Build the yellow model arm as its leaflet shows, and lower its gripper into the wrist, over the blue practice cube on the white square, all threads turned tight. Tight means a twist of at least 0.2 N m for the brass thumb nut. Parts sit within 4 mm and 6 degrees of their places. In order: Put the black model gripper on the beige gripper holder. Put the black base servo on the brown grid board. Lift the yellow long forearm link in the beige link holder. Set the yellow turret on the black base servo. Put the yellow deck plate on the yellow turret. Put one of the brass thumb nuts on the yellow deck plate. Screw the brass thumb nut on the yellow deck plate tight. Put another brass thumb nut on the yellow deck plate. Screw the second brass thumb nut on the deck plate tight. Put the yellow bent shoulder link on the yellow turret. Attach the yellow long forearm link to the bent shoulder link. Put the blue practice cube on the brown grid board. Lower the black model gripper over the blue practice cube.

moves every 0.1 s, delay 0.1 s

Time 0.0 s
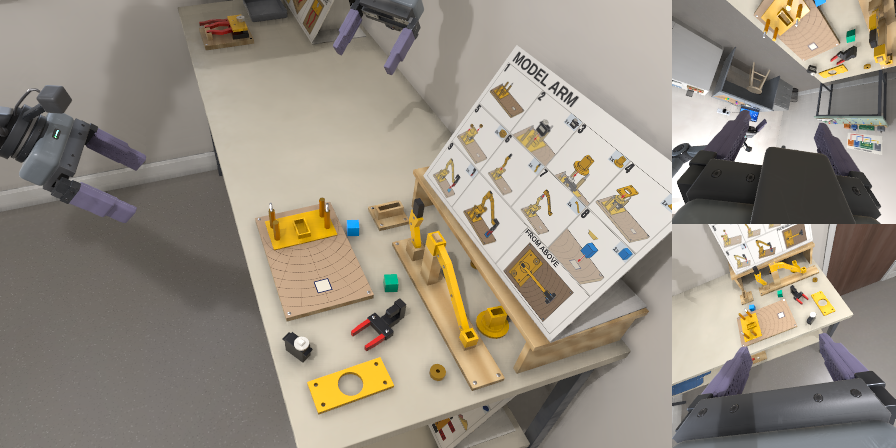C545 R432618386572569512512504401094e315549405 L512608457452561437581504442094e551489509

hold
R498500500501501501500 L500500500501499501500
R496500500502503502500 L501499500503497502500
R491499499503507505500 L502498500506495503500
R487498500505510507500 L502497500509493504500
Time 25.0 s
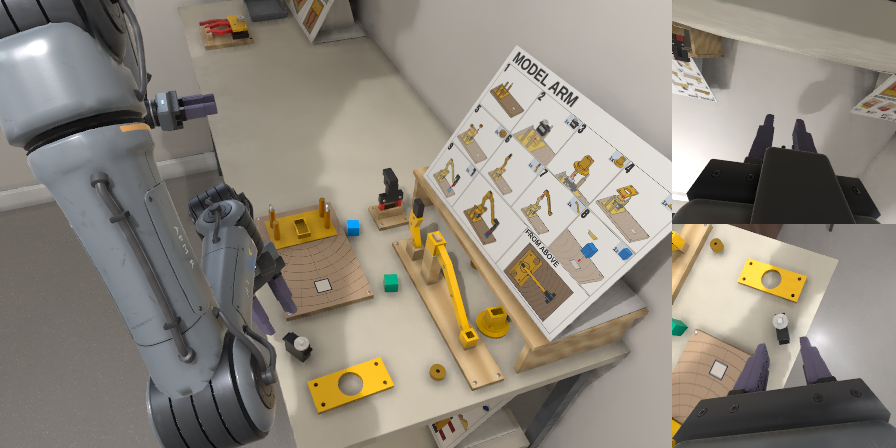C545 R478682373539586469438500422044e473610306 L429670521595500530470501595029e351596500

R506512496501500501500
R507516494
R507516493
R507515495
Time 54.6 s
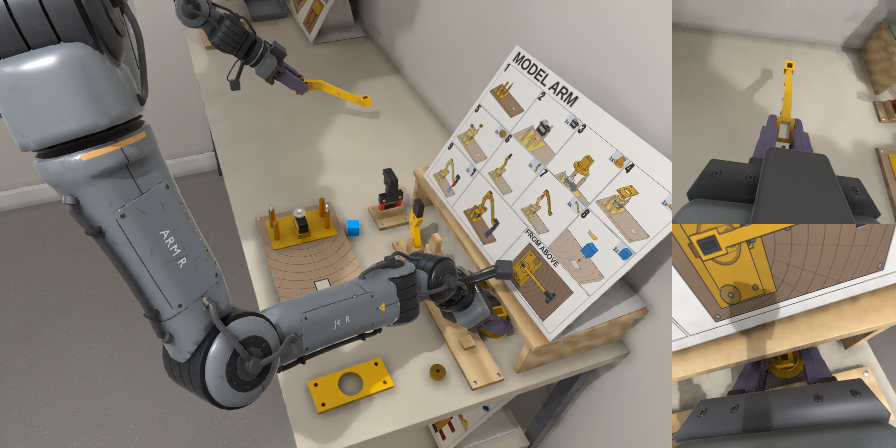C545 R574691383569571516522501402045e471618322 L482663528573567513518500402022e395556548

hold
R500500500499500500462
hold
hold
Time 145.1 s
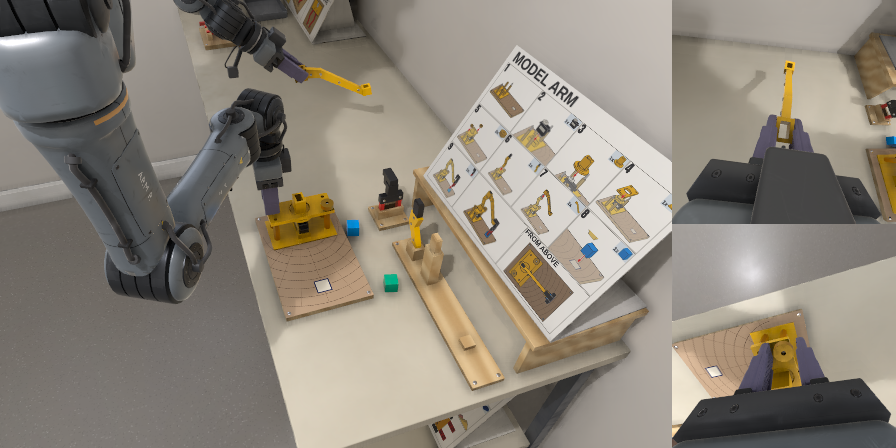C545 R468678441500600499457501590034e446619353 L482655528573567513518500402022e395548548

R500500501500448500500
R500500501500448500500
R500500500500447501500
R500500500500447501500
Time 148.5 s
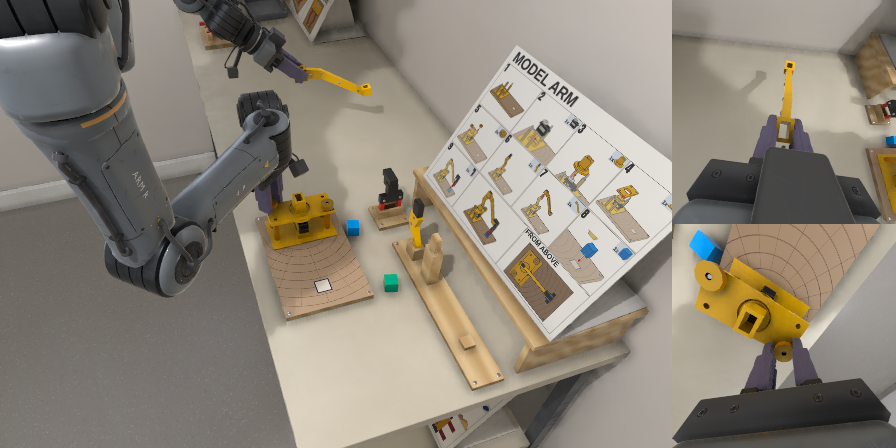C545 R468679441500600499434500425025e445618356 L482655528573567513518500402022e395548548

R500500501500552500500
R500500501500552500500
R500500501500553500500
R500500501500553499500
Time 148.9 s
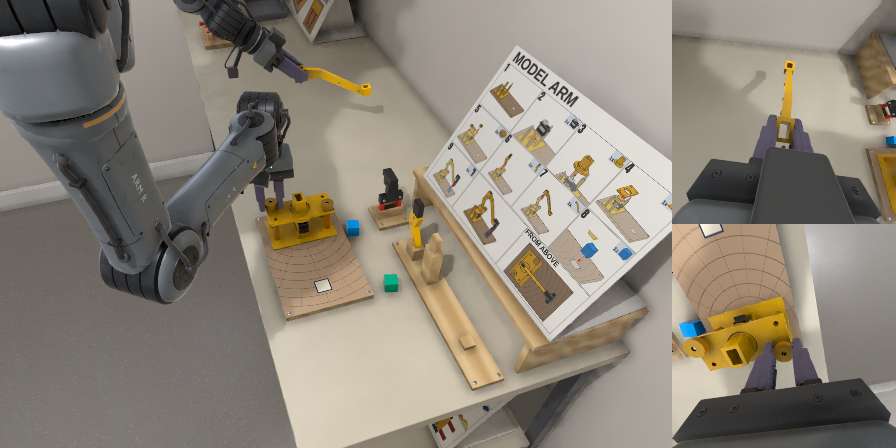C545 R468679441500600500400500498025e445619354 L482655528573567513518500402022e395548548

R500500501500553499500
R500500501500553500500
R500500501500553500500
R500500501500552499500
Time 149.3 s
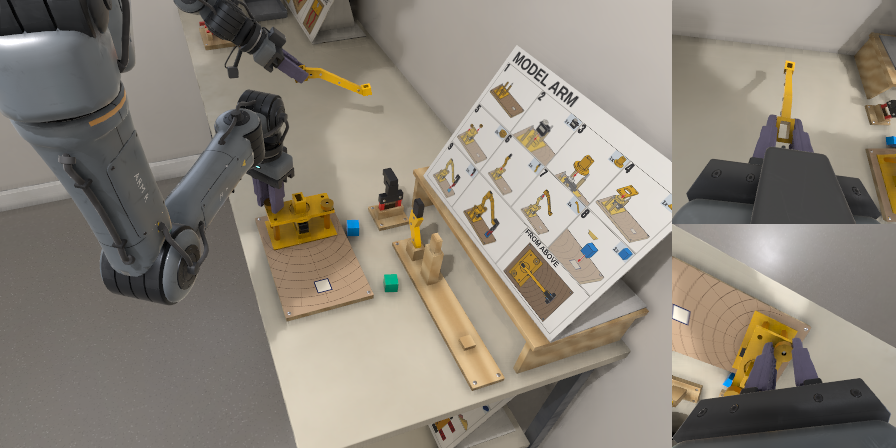C545 R468679441500600500431500572025e445619354 L482655528573567513518500402022e395548548

R500500501500552499500
R500500501500553500500
R500500501500553500500
R500500501500552500500
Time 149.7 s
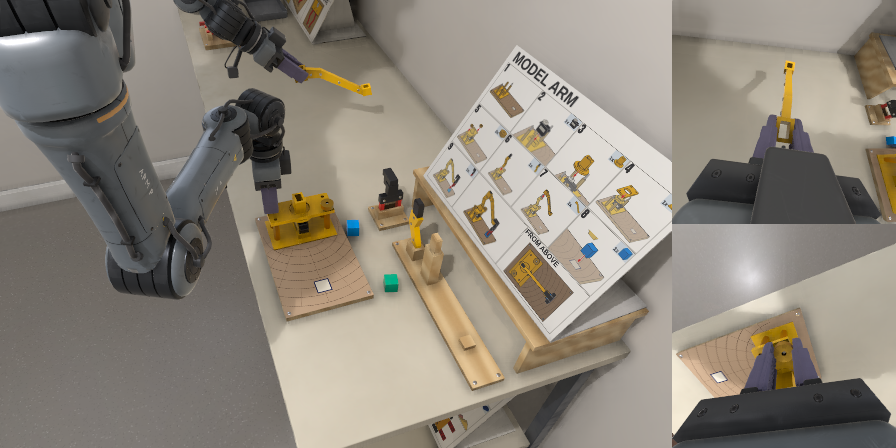C545 R468679441500600500505500600025e446618355 L482655528573567513518500402022e395548548

R500500501500552500500
R500500501500553500500
R500500501500553500500
R500500501500553500500
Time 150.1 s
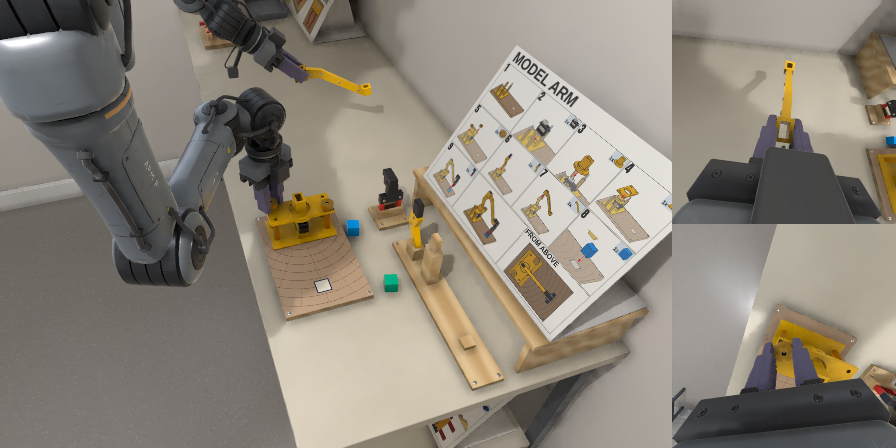C545 R468679441500600500577500564025e447618360 L482655528573567513518500402022e395548548

R500500501500552500500
R500500501500552500500e500498510
R500500501500553500500e500499504
R500500501500549500510e500500502
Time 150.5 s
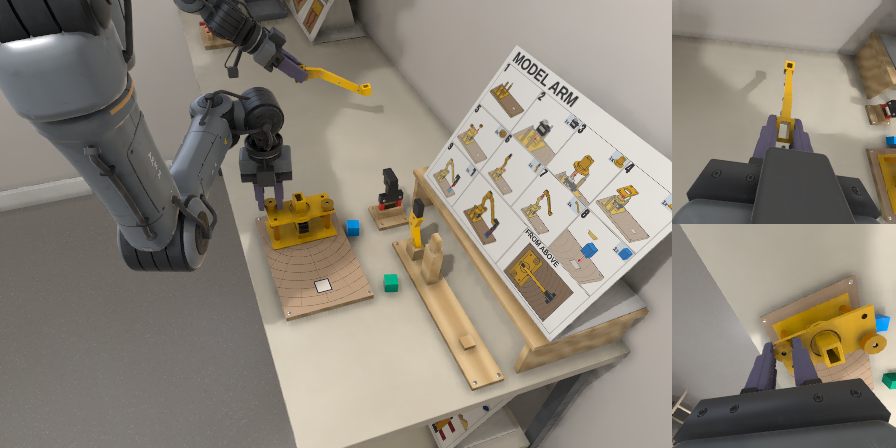C545 R468679441500600500599500488025e447617364 L482655528573567513518500402022e395548548

R500500501500530500509
R500500501500510500500
hold
hold
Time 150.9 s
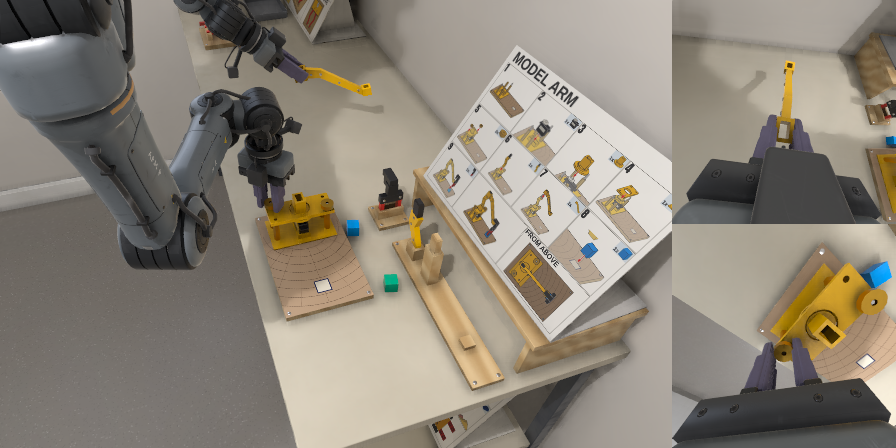C545 R468679441500600500592500461035e447617364 L482655528573567513518500402022e395548548

R500500500
R500500499500496500500
R500500500500477500500
R500500500500457500500
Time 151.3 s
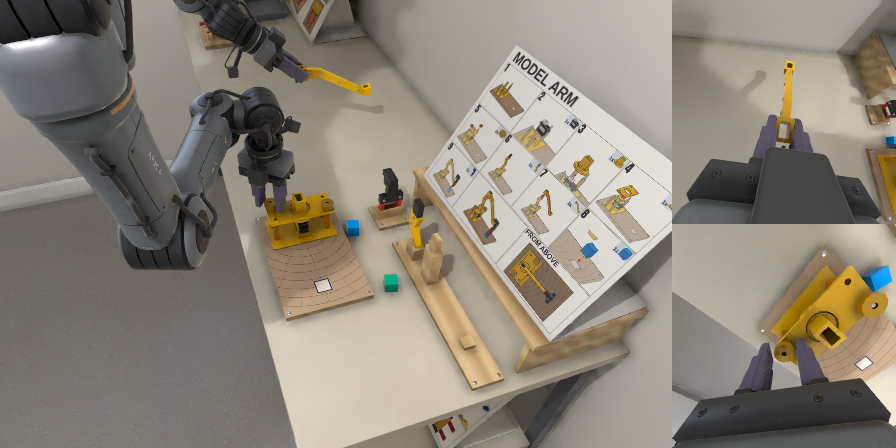C545 R468679441500600500597500476034e447617363 L482655528573567513518500402022e395548548

R500500499500449500500
R500500500500447500500
R500500500500447500500
R500500500501448500500
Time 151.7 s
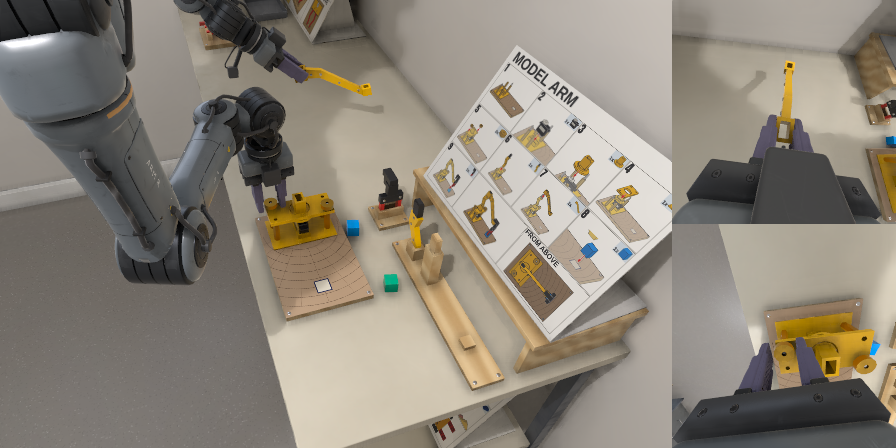C545 R468679441500600499584500554034e447618358 L482655528573567513518500402022e395548548

R500500500501448501500
R500500500500448501500
R500500500500447500500
R500500500500447500500
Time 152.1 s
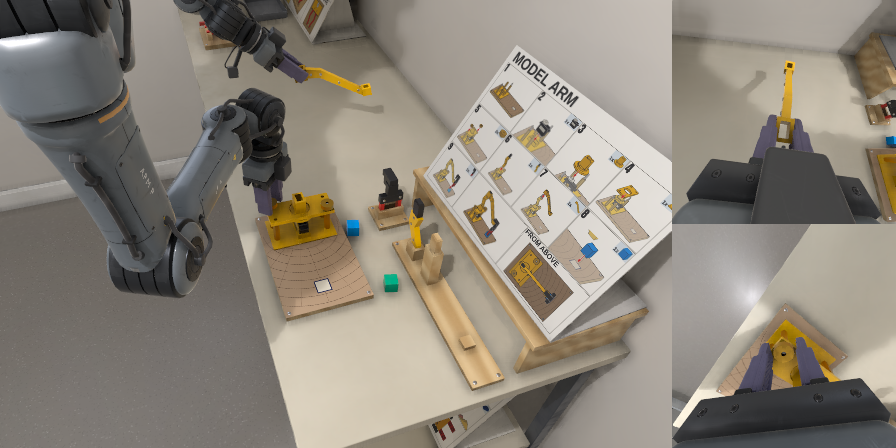C545 R468679441500600500517500598034e446619355 L482655528573567513518500402022e395548548

R500500500500447500500
R500500500500447501500
R500500500500448501500
R500500500500448500500
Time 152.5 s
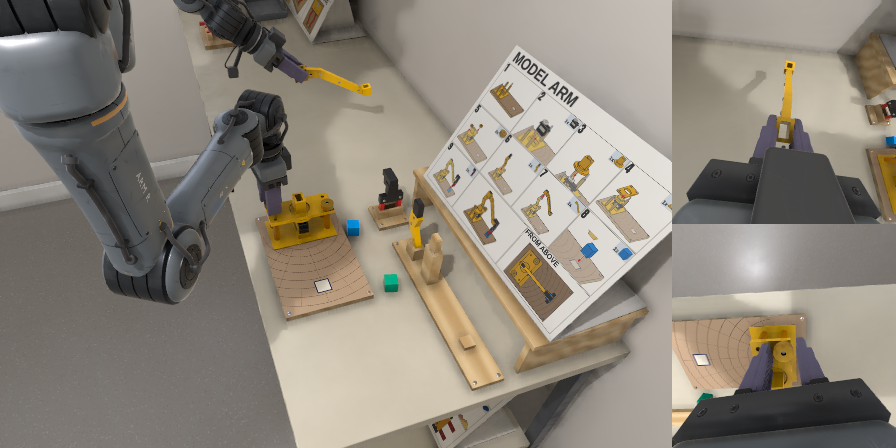C545 R468679441500600500440500580034e445619353 L482655528573567513518500402022e395548548

R500500500500448500500
R501500500500447500500
R500500500500447501500
R500500500500447501500
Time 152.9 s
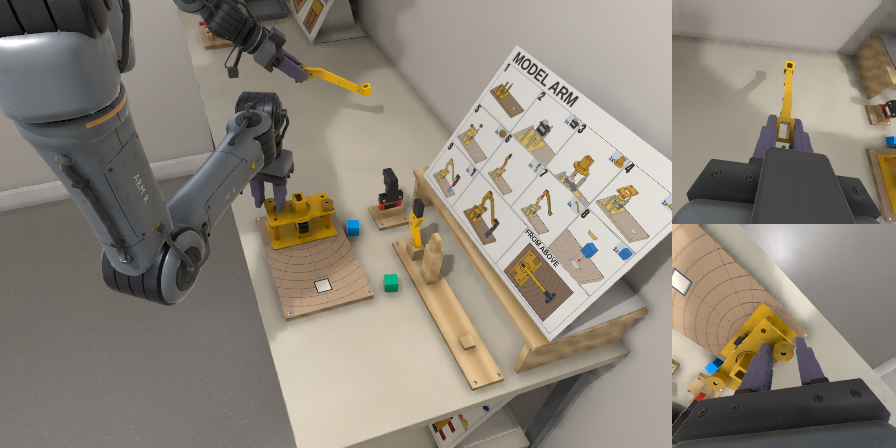C545 R468679441500600500400500510034e445619354 L482655528573567513518500402022e395548548

R500500501500448500500
R500499501500448500500
R500499500500447500500
R500500500500447500500
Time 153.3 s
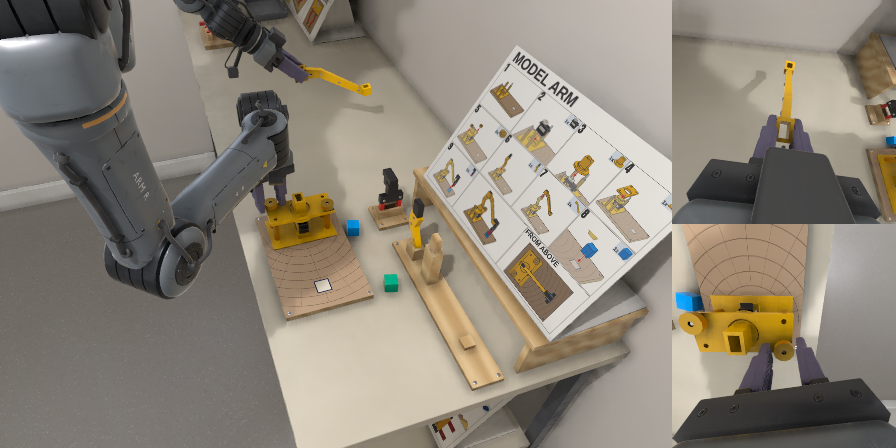C545 R468679441500600500425500434034e446618357 L482655528573567513518500402022e395548548

R500500500500448501500e505498514
R500500501500448501500
R500500500500447500500
R500500499500447500500e504499507
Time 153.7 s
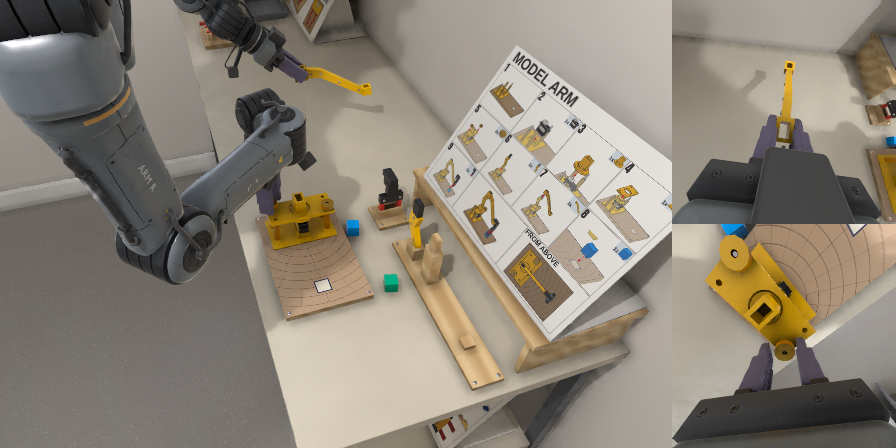C545 R468679441500600500497500400034e449617363 L482655528573567513518500402022e395548548

R500501500499447500500e501500503
R500500500499451500500e499500502
R500499500500470500500
hold
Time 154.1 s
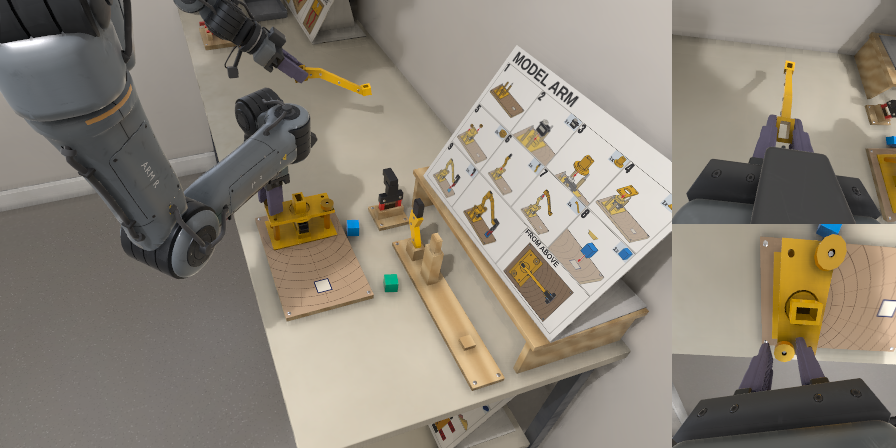C545 R468679441500600500560500420034e449617364 L482655528573567513518500402022e395548548

R500500500500499500500
R500500501500500500466
R500500501
hold
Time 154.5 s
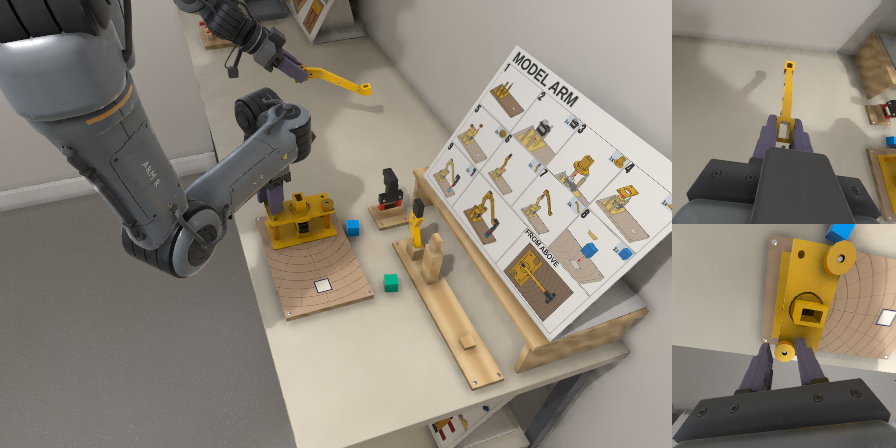C545 R468679441500600500561500421034e449617364 L482655528573567513518500402022e395548548

hold
hold
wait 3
R499500500500523500500
R499500500500546500500
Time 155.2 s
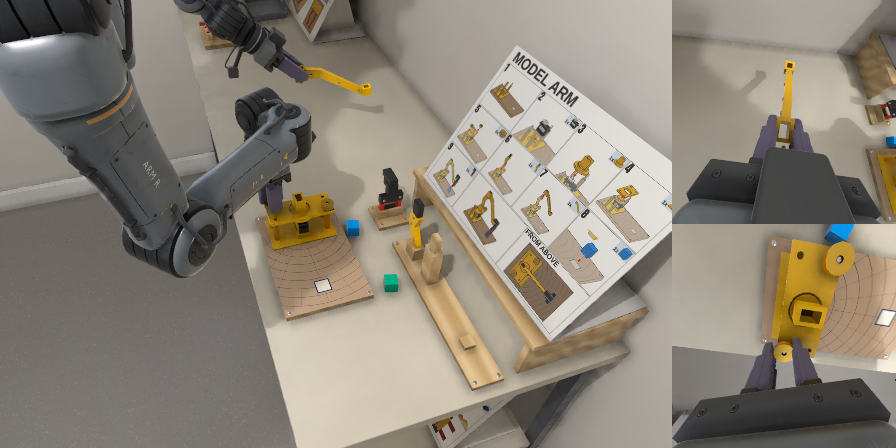C545 R468679441500600499557499418025e449617363 L482655528573567513518500402022e395548548

R499500500500553500500
R499500501501553500500
R499500501501554500500
R499500501501554500500
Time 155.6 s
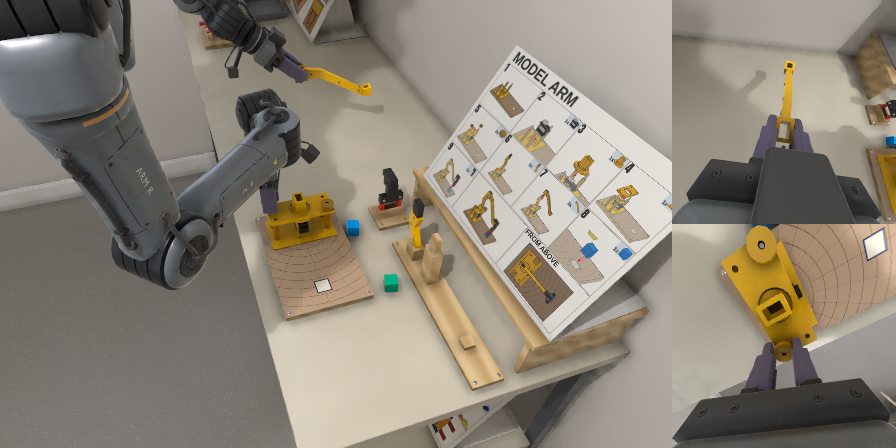C545 R468679441500600499480500402025e446618358 L482655528573567513518500402022e395548548

R499500501501554500500
R499500501501554500500
R499500501501553500500
R499500501501554500500
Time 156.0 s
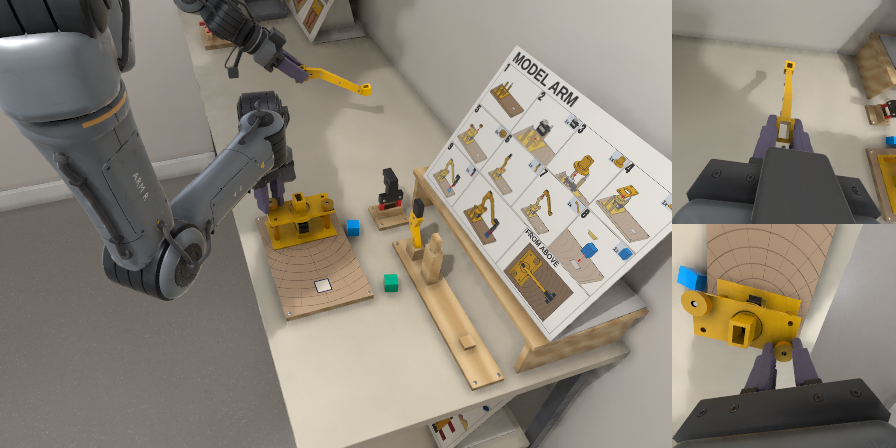C545 R468679441500600499414500448025e445618355 L482655528573567513518500402022e395548548

R500500501500554500500
R500500501500553500500
R500500501500554500500
R500500501500554499500
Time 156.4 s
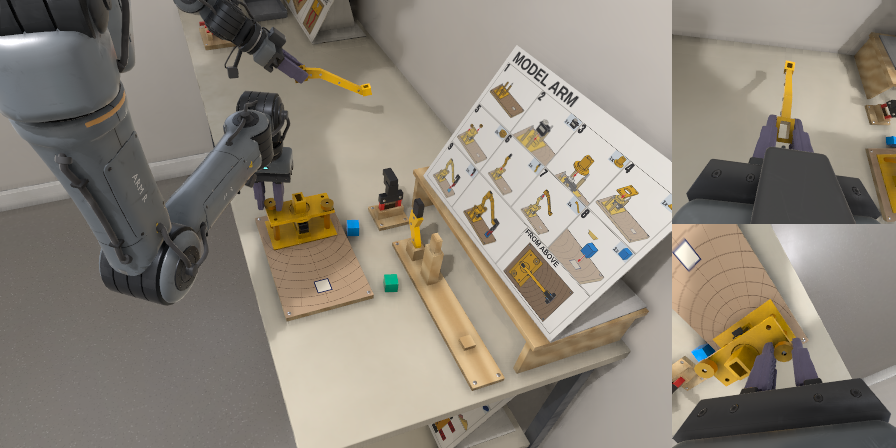C545 R468679441500600499404500527025e445619354 L482655528573567513518500402022e395548548

R500500501500554499500
R500500501500553500500
R500500501500554500500
R500500501500554500500
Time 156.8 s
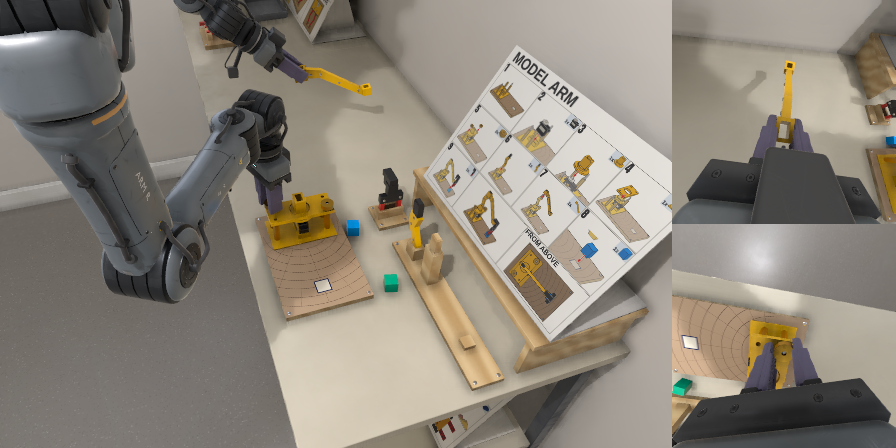C545 R468679441500600500454500589025e446618354 L482655528573567513518500402022e395548548

R500500501500554500500
R500500501500554499500
R500500501500554500500
R500500501500554500500
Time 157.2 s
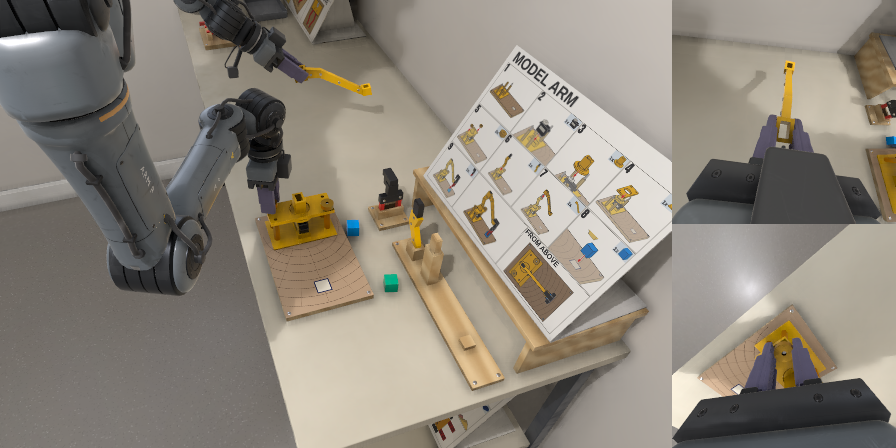C545 R468679441500600500535500594025e447618357 L482655528573567513518500402022e395548548

R500500501500553500500
R500500500500553500500
R500500500500554500500
R500500500500554500500e499498511
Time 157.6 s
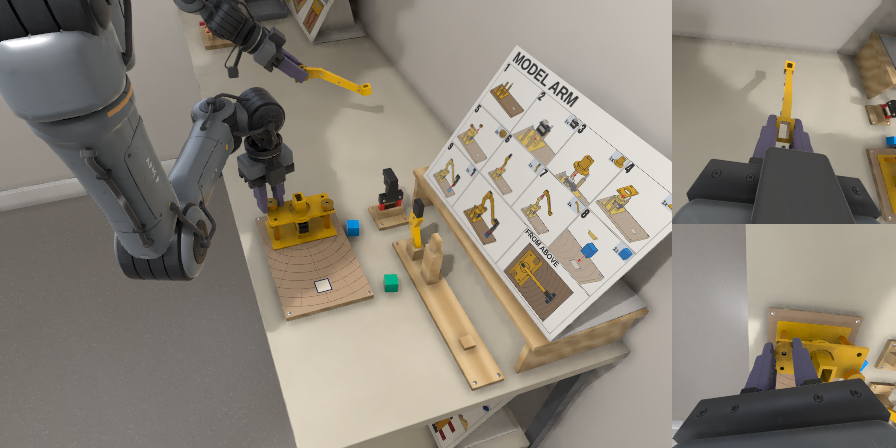C545 R468679441500600500592500539025e447617363 L482655528573567513518500402022e395548548

R500500500500554500500e499499505
R500500500500550500510e499500502
R500500500500530500509
R500500500500510500500
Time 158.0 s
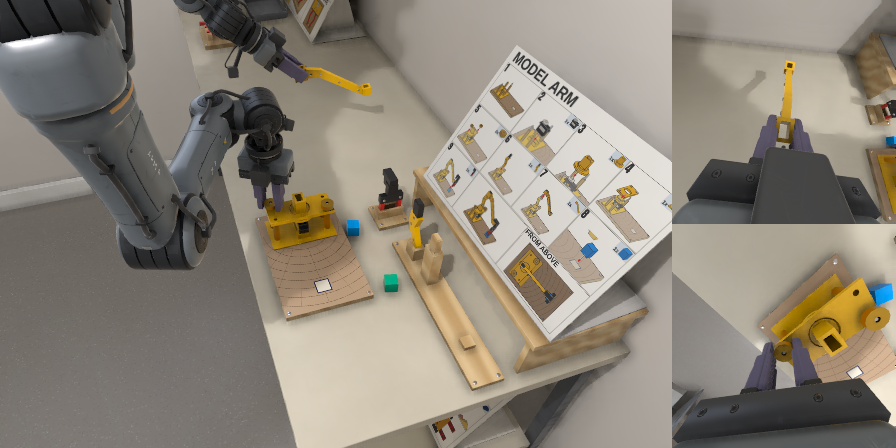C545 R468679441500600500594500465025e447617364 L482655528573567513518500402022e395548548

hold
hold
hold
R500500500500496500500
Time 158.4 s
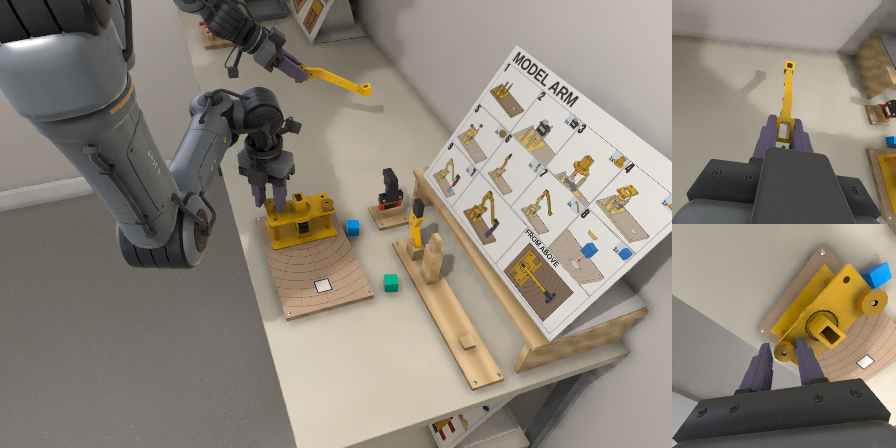C545 R468679441500600500592500462034e446617365 L482655528573567513518500402022e395548548

R500500500500477500500
R500500500500457500500
R500500500500449500500
R500500500500448500500
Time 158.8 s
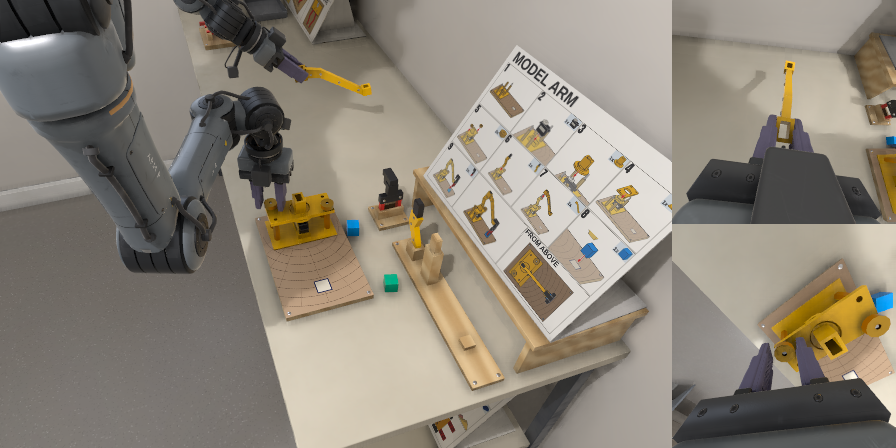C545 R468679441500600499600500506034e447618361 L482655528573567513518500402022e395548548

R500500500501447500500
R500500500501447500500
R500500500500448501500
R500500500500448501500
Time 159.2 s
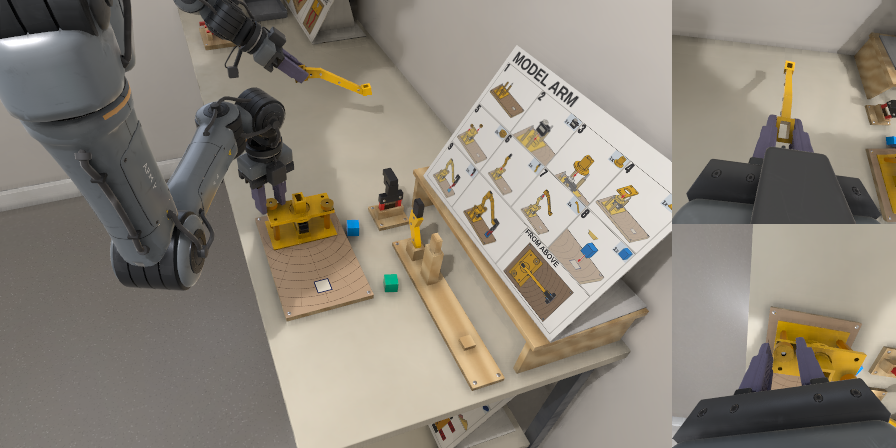C545 R468679441500600500563500577034e446618356 L482655528573567513518500402022e395548548

R500500500500447500500
R500500500500447500500
R501500500500448500500
R500500500500448501500
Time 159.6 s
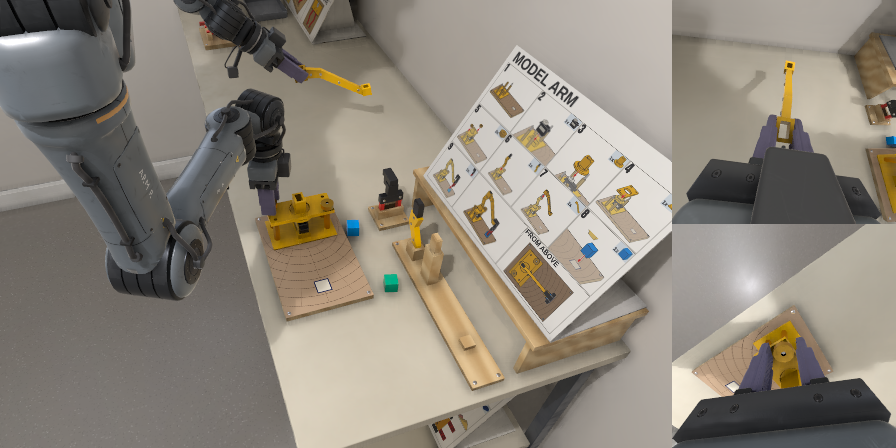C545 R468679441500600499487501599034e446619354 L482655528573567513518500402022e395548548

R499500500500447501500
R500500500501447500500
R501500500500448500500
R500500500500448500500
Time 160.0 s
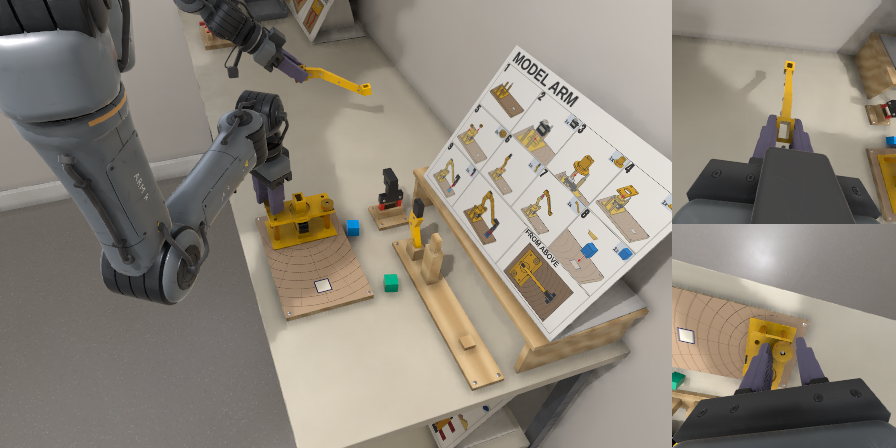C545 R468679441500600500418500558034e445619353 L482655528573567513518500402022e395548548

R500500501500447501500
R500500500500447500500
R500500500500447500500
R500500500500448500500
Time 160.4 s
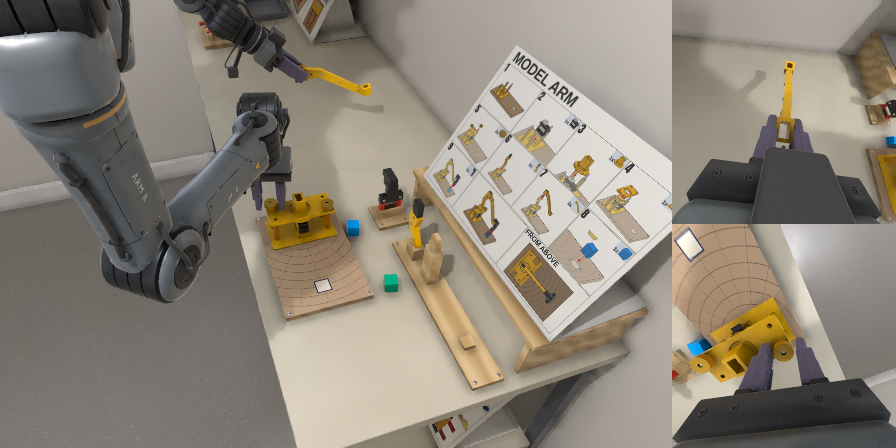C545 R468679441500600500402500479034e446618355 L482655528573567513518500402022e395548548

R500500501500448500500
R500500500499447500500
R500500500499448500500e504498514
R500500500500448501500
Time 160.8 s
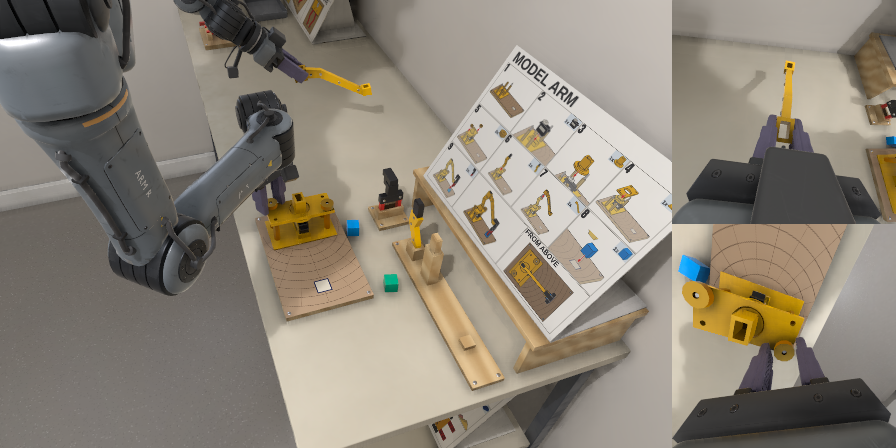C545 R468679441501600500449500414034e447618360 L482655528573567513518500402022e395548548

R501500500500447501500
R500500500500447500500e504498508
R500500500500447500500e502499503
R499500500500451500500e500499502
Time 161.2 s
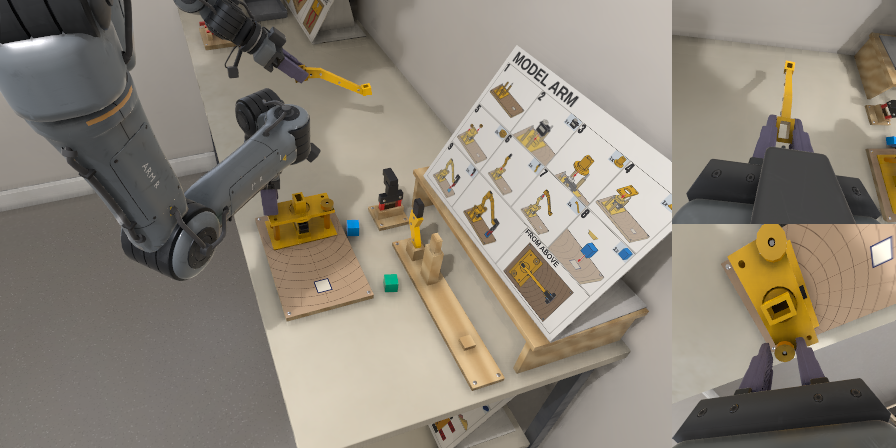C545 R468679441500600500528500404034e449617363 L482655528573567513518500402022e395548548

R500500500500470500500
hold
hold
R499500500500500500466
